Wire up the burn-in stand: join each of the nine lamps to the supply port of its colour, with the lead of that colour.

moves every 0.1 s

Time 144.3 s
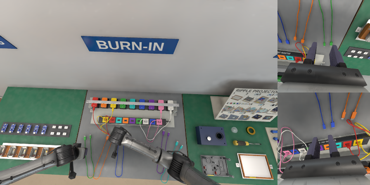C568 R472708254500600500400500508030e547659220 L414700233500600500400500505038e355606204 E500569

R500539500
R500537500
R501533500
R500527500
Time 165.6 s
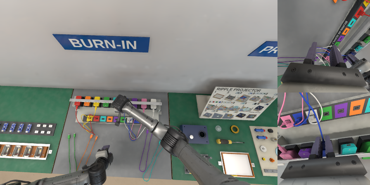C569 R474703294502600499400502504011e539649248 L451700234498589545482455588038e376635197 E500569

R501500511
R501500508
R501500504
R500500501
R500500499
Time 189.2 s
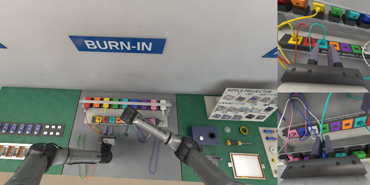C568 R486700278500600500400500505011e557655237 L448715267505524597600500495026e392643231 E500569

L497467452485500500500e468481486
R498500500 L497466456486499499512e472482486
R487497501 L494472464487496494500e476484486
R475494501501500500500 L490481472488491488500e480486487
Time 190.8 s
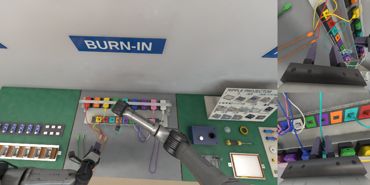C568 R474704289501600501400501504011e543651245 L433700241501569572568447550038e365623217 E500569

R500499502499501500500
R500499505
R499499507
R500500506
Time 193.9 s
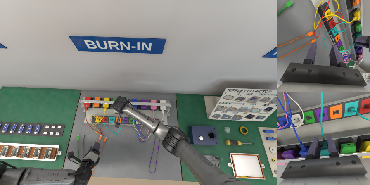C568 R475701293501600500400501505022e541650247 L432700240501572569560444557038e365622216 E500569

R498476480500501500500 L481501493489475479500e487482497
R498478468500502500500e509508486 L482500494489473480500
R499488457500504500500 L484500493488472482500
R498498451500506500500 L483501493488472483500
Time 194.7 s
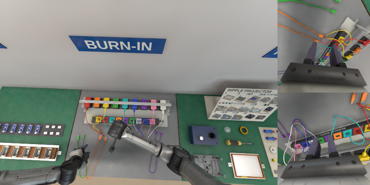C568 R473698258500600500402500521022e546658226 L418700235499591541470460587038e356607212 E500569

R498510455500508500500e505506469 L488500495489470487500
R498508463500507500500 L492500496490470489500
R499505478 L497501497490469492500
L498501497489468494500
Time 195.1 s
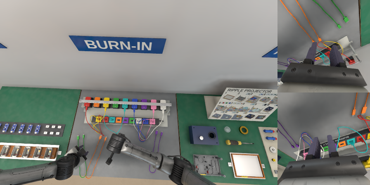C568 R472700245500600500404500529022e548660215 L415700233498596527430479569038e354603212 E500569

L500501499489467494500
L500500499489467494500
L500500497489468495500e500499505
L500500497489469495500
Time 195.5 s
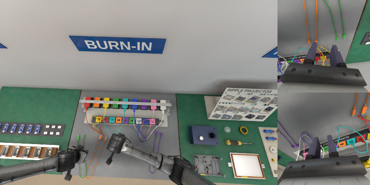C568 R472701245500600500404500529022e548660215 L415701232497599510405494532038e354604213 E500569

L501500499491472495500
L500500499492476496500
L500500499495486498500
hold
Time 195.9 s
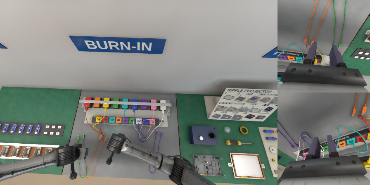C568 R472701245500600500404500529022e548660215 L415701232500600500400500504038e354603213 E500569

hold
L500500500500500500500
hold
B500508500
B501523500
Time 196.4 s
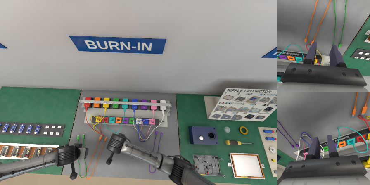C568 R473701245500600500404500529022e548660215 L416701232501600500400501504038e355603213 E500569

B502540500
B502552500
B502557500
B503556500
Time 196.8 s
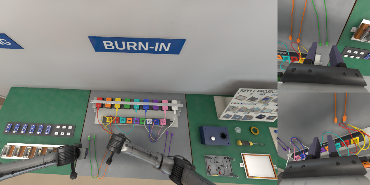C568 R472701245500600500404500529022e551660215 L415701232500600500400500504038e357603213 E500569

B503548500
B501535500
B500518500
hold
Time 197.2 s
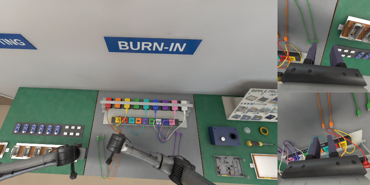C568 R472701245500600500404500529022e548660215 L415701232500600500400500504038e354603214 E500569

hold
hold
L499500499
hold
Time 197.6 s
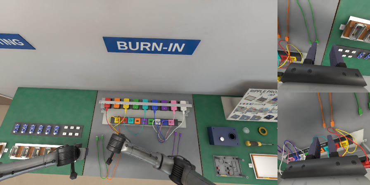C568 R472701245500600500404500529022e548660215 L415701232500600500400500504038e354603214 E500569

hold
hold
hold
R500513500500500500512
R500527501
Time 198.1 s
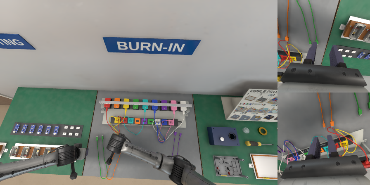C568 R472702245500600500404500529022e548660215 L415701232500600500400500504038e354603213 E500569

R500538500
R499540501
R499538500
R500533500
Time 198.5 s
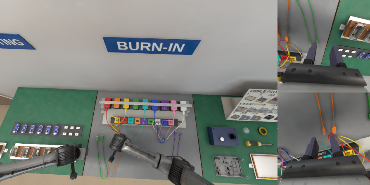C568 R472718246500600500404500529034e546660214 L415701232500600500400500504038e354603214 E500569

R500527500e497499504
R500522500
R500513501
hold
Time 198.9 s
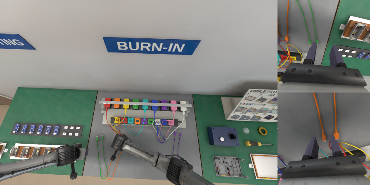C568 R472727246500600500404500529034e545659216 L415701232500600500400500504038e354603213 E500569

hold
hold
R501506500500501500488
R501513500
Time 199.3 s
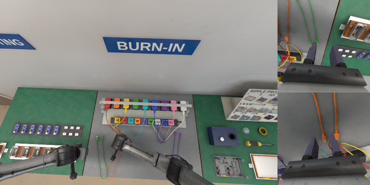C568 R472728246500600500404500529034e545659216 L415701232500600500400500504038e354603214 E500569

R501517500499501500500
R500515500
R500512500500501500500
R500509500
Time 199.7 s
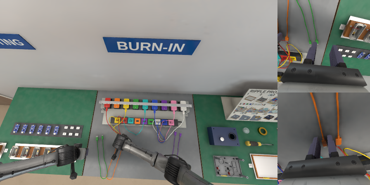C568 R472734246500600499405500530022e542659216 L415701232500600500400500504038e354603214 E500569

R501505500
hold
hold
R500500500500500500478
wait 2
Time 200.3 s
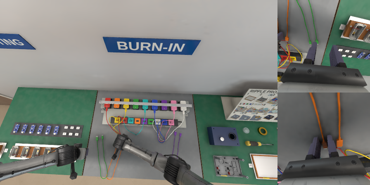C568 R472736246500600500405500531022e542659216 L415701232500600500400500504038e354603214 E500569

hold
hold
hold
hold
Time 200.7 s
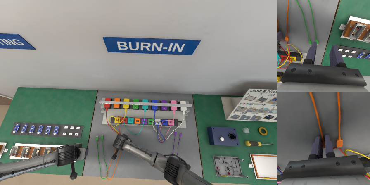C568 R472736246500600500405500531011e542659216 L415701232500600500400500504038e354603214 E500569

hold
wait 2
R499491497 L514504505501502500500
R498480494 L529508510501505500500
R500466493 L543512514502507499500
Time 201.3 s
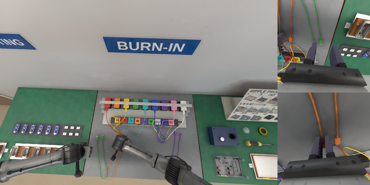C568 R472730244500600500405500530011e543659215 L422703235500600501400500509038e356609215 E500569

R502457495e514502496 L547514516502508500500
R509455501500497500500 L548514517502508500500
R521459509500495500500 L550514518502509500500
R536469517500492500500 L550514517502509499500e535536520
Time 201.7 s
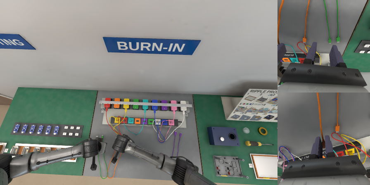C568 R477713245499600500403499526011e551660214 L442709242501600504402500520038e368625221 E500569

R545476522500490499500 L550515516502508499500e537534520
R551481526500489499500 L546516516502507500500e537530518
R550482526500489500500 L540518514502507500500e535526515
R545484523500490500500 L527523509501505500500
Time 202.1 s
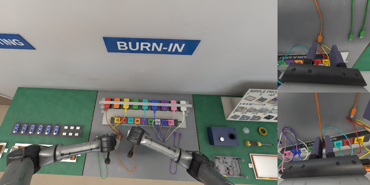C568 R497705255500600500401500511011e569659220 L460716248502600506405500531038e383638229 E500569

R537487519500491500500 L514528505
R521492511 L503528501501501500500
R508497504 L500524500
L499515499
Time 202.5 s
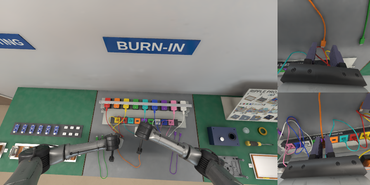C568 R505702259500600500400500505011e578657223 L462727248502600507405500532038e390643229 E500569

hold
hold
hold
hold
L500506501499499500488
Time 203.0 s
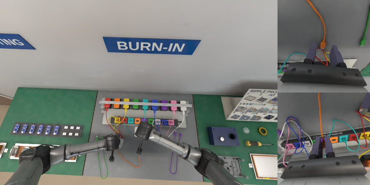C568 R505702259500600500400500505011e578657223 L462727248502600507405500532038e391643228 E500569

L501513501
L501516500500499500500
L501515500500499500500
L499513500
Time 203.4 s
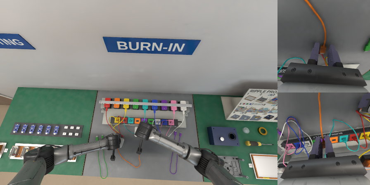C568 R505702259500600500400500505011e578657223 L462734249502600506405500530026e393645228 E500569

L500509501
L500505500
hold
hold
L500500500500500500474
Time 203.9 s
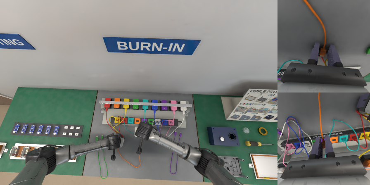C568 R505702259500600500400500505011e578657223 L462735249502600506405500530026e395646228 E500569

hold
hold
hold
hold
hold
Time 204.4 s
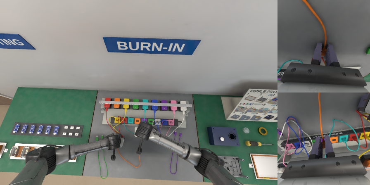C568 R505702259500600500400500505011e578657223 L462735249502600506405500530015e395646228 E500569

hold
hold
R500498505 L499490497501501500500e494496502
R501495511 L498480495502503500500
R500492516 L498468496505510501500
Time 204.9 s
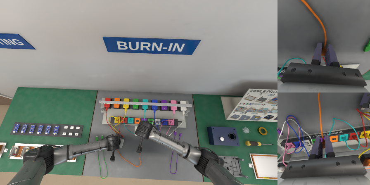C568 R505701261500600500400500505011e578656224 L462732248502600508405499532015e392645228 E500569

R501492517 L500460498509518503500
R501492518 L502456499512524505500
R501491518 L503458500514527506500
R501491517 L506465501515529508500e496493512
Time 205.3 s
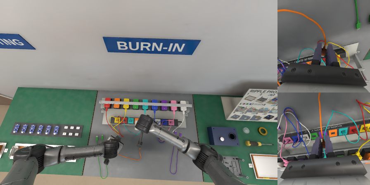C568 R505698268500600500400500505011e577656229 L463715247501597522419488558015e386640229 E500569

R503491517 L508472500515529511500e504498514
R513493514 L511476500516528512500e509501513
R523495510 L512477499516527512500e510502512
R536498505 L511478499515527512500
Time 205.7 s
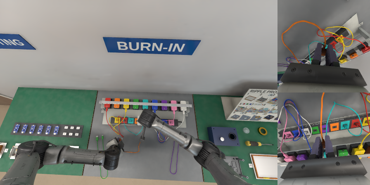C568 R510695274500600500400500505011e580654232 L466704247499590543452462579015e388640235 E500569

R545500502e540489494 L512478500515527513500
R551500500 L513481500515526515500
R550501500 L514483500515525517500
R539503500 L516487500515523519500
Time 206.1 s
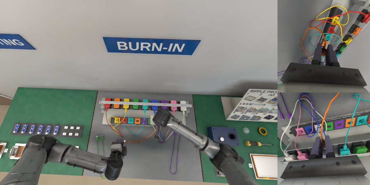C568 R529695275500600500400500505011e597649228 L471696247501579561492439579015e394641240 E500569

R526506501 L516489501515521521500
R510509502 L517490502516520522500e527513503
R500512502 L518490502516519523500e520515490
R493512502 L517490500515519523500e515515481
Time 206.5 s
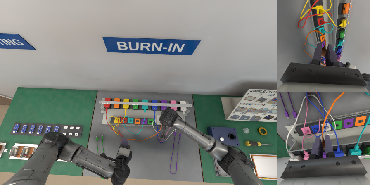C568 R536698275500600500400500505011e601647226 L478691247500564577534428560015e404646241 E500569

R493510502 L517490500515519523500e511513480
R496506502 L517492503515518524500e510512479
L517495504515516525500e510512478
L515498506515513527500e511511476
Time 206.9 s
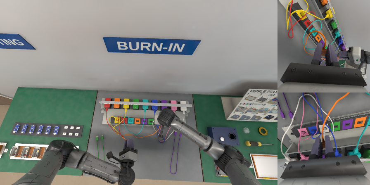C568 R534701276500600500400500505011e599648227 L485688248502546589570436532015e409651233 E500569

L512501508516510528500e511511475
L512502509516509529500e512510475
L512502508516509529500e511509478
L512501508515509528500e513506488
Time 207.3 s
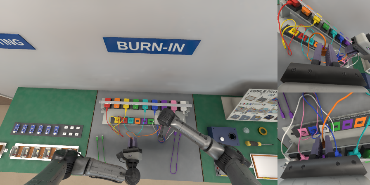C568 R534701276500600500400500505011e599648227 L491688252500525597593465509015e414655223 E500569

L511503510515508527500e512505492
L508510514512506523500e511503499
L504521517509505517500
L499531524505503509500
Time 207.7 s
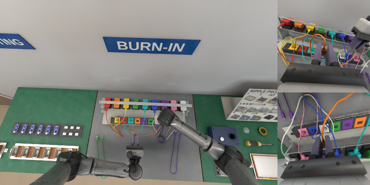C568 R534701276500600500400500505011e599648227 L494693257503508600600497497015e418657223 E500569

L495539529
L495540530499500501500
L497537528
L499529528
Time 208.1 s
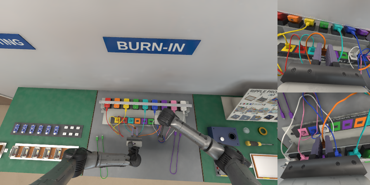C568 R534701276500600500400500505011e599648227 L492708269504506600600500496015e425657226 E500569

L501523530
L503514530
L505506528500500500500
L508502516
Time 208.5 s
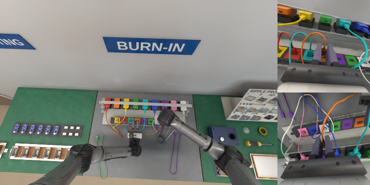C568 R534701276500600500400500505011e599648227 L494715281504507600600500496015e431657230 E500569

L510502504
L508501498
hold
hold
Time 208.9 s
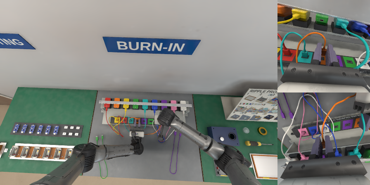C568 R534701276500600500400500505011e599648227 L497715282504507600600500496015e434657230 E500569

hold
hold
L500502499501501500500
L500504499
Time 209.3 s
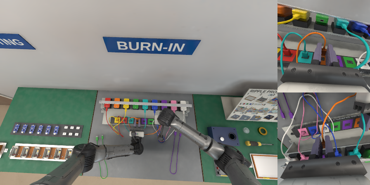C568 R534701276500600500400500505011e599648227 L496716282505506600600500495015e434657230 E500569

L500505499
L500505500
L500506500
L501506500
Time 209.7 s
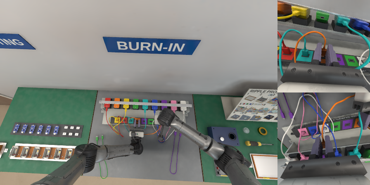C568 R534701276500600500400500505011e599648227 L496718282505506600600500495015e436658230 E500569

L501505499
L500504500
L500504500
hold
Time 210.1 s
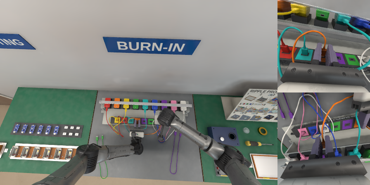C568 R534701276500600500400500505011e599648227 L496719282505505600600500495015e438658229 E500569

hold
hold
L500505500
L500507500
L500509500
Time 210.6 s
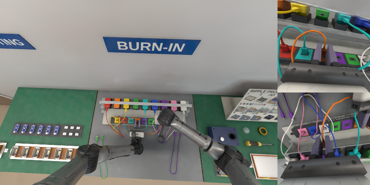C568 R534701276500600500400500505011e599648227 L496720281505505600600500495015e439658229 E500569

L500509500
L500508500
hold
hold
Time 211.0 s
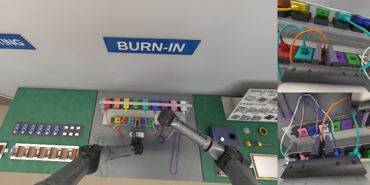C568 R534701276500600500400500505011e599648227 L497720281505504600600500495015e440658229 E500569

hold
L499505500
L499503500
L500501500
L500500500
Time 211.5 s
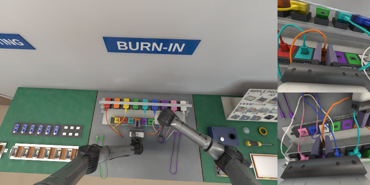C568 R534701276500600500400500505011e599648227 L496720282505505600600500495015e439658229 E500569

L500499500
hold
hold
L500500500501500500511
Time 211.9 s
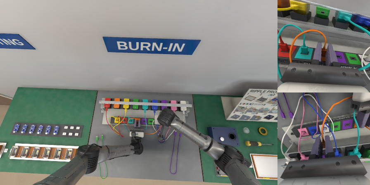C568 R534700276500600500400500505011e599648227 L496720282505506600600500495015e439658229 E500569

hold
hold
hold
hold
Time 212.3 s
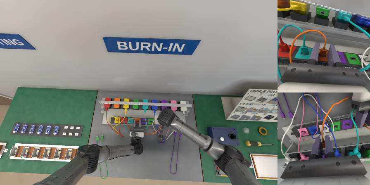C568 R534701276500600500400500505011e599648227 L496720282505505600600500495026e439658229 E500569

hold
L500501500
hold
hold
hold
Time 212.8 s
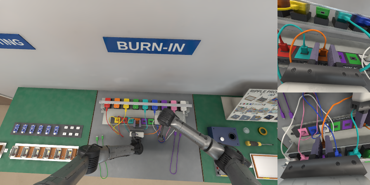C568 R534701276500600500400500505011e599648227 L496720282505505600600500495026e439658229 E500569

L499499490497500500500e491499501
L499497480493500500500e483500497
L498493470490500501500
L498488464489500501500
